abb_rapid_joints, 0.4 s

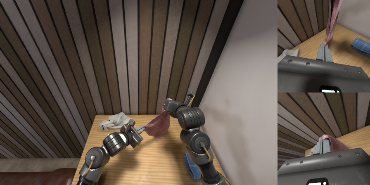R joints 21 7 -22 123 11 -76 26, 617 -160 1175, 90 14 -41, 0 -94 -33, 2. L joints 10 1 -23 109 -30 -50 4, 545 -21 1035, 68 -59 -44, -72 -65 -24, 2. Torso joints 902. Base. Head 0 38. Camera 137 -1 1610, 79 0 -62, 0 -100 0
T_ROB_R: MoveAbsJ [21.0,6.7,-21.6,123.0,11.2,-76.0,26.4], vmax, fine, tool0;
T_ROB_R: g_MoveTo 1.7;
T_ROB_L: MoveAbsJ [10.1,1.0,-23.1,108.8,-29.8,-49.6,4.3], vmax, fine, tool0;
T_ROB_L: g_MoveTo 1.8;
Set_torso [901.6];
Set_base [0.0,0.0,0.0];
Set_head [0.0,38.1];

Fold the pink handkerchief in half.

T_ROB_R: MoveAbsJ [21.0,6.7,-21.6,123.2,11.2,-76.2,26.3], vmax, fine, tool0;
T_ROB_R: g_MoveTo 0.0;
T_ROB_L: MoveAbsJ [10.0,1.0,-23.1,108.8,-29.8,-49.6,4.3], vmax, fine, tool0;
T_ROB_L: g_MoveTo 0.0;
Set_base [-0.2,0.0,0.0];
